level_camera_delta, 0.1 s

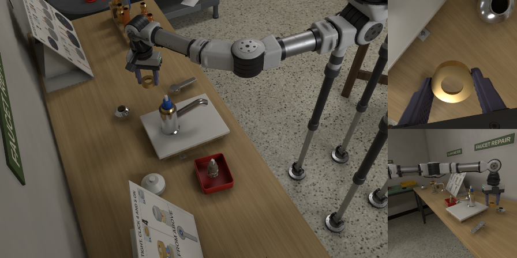R -203 951 996, 1 100 -1, -99 1 16, 50. Base. Camera 1068, -3 78 63, 100 4 0

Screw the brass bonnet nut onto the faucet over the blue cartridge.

R515448468500479499490 B500500500
